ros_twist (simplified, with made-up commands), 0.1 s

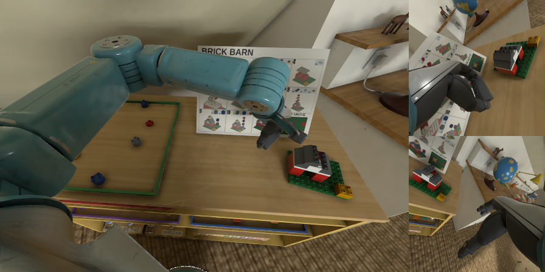R 455 -355 199, 0 0 -100, 100 0 0, 96, tips 15 -12 123, 21 106 124, 4 106 125. L 566 40 122, -1 0 -100, -97 26 1, 57, tips 15 -11 124, 24 -83 126, 7 -83 125. Base. Head 32 49. Camera 230 41 456, 56 35 -76, 53 -85 0

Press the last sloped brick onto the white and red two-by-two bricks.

right_twist: {linear: {x: 0.000, y: 0.000, z: 0.000}, angular: {x: 0.00, y: 0.00, z: 0.00}}
right_gripper: {position: 0.096}
right_thumb: {thumb_x: 0.000, thumb_y: 0.000, thumb_z: 0.000}
right_index: {index_x: 0.000, index_y: 0.000, index_z: 0.000}
right_middle: {middle_x: 0.000, middle_y: 0.000, middle_z: 0.000}
left_twist: {linear: {x: 0.066, y: -0.274, z: 0.011}, angular: {x: -0.02, y: 0.00, z: 0.99}}
left_gripper: {position: 0.043}
left_thumb: {thumb_x: 0.000, thumb_y: 0.000, thumb_z: 0.000}
left_index: {index_x: 0.000, index_y: 0.000, index_z: 0.000}
left_middle: {middle_x: 0.000, middle_y: 0.000, middle_z: 0.000}
cmd_vel: {linear: {x: 0.000, y: 0.000}, angular: {z: 0.00}}
head: {pan: 0.00, tilt: 0.00}
